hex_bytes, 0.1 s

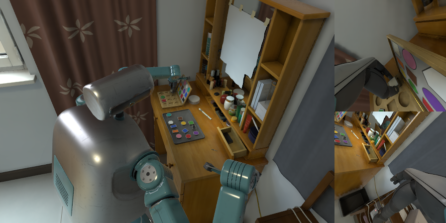R 242 651 389, 0 100 0, 76 0 65, 96, tips 15 -12 123, 21 106 124, 4 106 125. L 40 842 1246, 0 100 0, 21 0 -98, 12, tips 15 -28 124, 15 -65 125, 7 -45 63. Base. Camera 877, 0 64 77, 100 0 0

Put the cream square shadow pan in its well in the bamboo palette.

80080080080080080000080080080080080080080080080080A80381B800800800FFF7F583C8167F87C4817800800800800800800
